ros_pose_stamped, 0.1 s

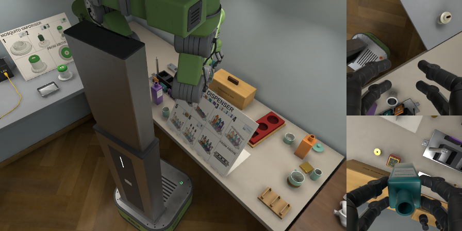R 452 -87 248, 0 -1 -100, -17 99 -1, 41, tips 18 -28 146, 18 29 146, -18 29 146, -18 -28 146. L 175 483 243, 0 0 -100, 75 67 0, 39, tips 18 28 147, 18 -28 147, -18 -28 147, -18 27 147. Base. Camera -528 -538 1039, 54 38 -75, 57 -82 -1
right_pose: {position: {x: 0.4518, y: -0.0867, z: 0.2482}, orientation: {x: 0.085, y: -0.996, z: 0.004, w: 0.001}}
right_gripper: {position: 0.0410}
right_thumb: {thumb_x: 0.0182, thumb_y: -0.0279, thumb_z: 0.1458}
right_index: {index_x: 0.0184, index_y: 0.0291, index_z: 0.1462}
right_middle: {middle_x: -0.0184, middle_y: 0.0291, middle_z: 0.1461}
right_ring: {ring_x: -0.0184, ring_y: -0.0280, ring_z: 0.1458}
left_pose: {position: {x: 0.1752, y: 0.4830, z: 0.2431}, orientation: {x: -0.409, y: -0.913, z: 0.001, w: 0.002}}
left_gripper: {position: 0.0395}
left_thumb: {thumb_x: 0.0184, thumb_y: 0.0276, thumb_z: 0.1468}
left_index: {index_x: 0.0184, index_y: -0.0279, index_z: 0.1467}
left_middle: {middle_x: -0.0184, middle_y: -0.0278, middle_z: 0.1467}
left_ring: {ring_x: -0.0184, ring_y: 0.0274, ring_z: 0.1470}
base: {forward: 0.0000, left: 0.0000, turn_left: 0.000}

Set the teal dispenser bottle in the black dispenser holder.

right_pose: {position: {x: 0.4482, y: -0.0314, z: 0.2486}, orientation: {x: 0.046, y: -0.999, z: 0.001, w: -0.001}}
right_gripper: {position: 0.0260}
right_thumb: {thumb_x: 0.0182, thumb_y: 0.0039, thumb_z: 0.1320}
right_index: {index_x: 0.0184, index_y: -0.0160, index_z: 0.1233}
right_middle: {middle_x: -0.0184, middle_y: -0.0154, middle_z: 0.1235}
right_ring: {ring_x: -0.0184, ring_y: 0.0157, ring_z: 0.1236}
left_pose: {position: {x: 0.1751, y: 0.4830, z: 0.2431}, orientation: {x: -0.409, y: -0.913, z: 0.001, w: 0.001}}
left_gripper: {position: 0.0401}
left_index: {index_x: 0.0184, index_y: -0.0285, index_z: 0.1470}
left_middle: {middle_x: -0.0184, middle_y: -0.0285, middle_z: 0.1470}
left_ring: {ring_x: -0.0184, ring_y: 0.0270, ring_z: 0.1467}
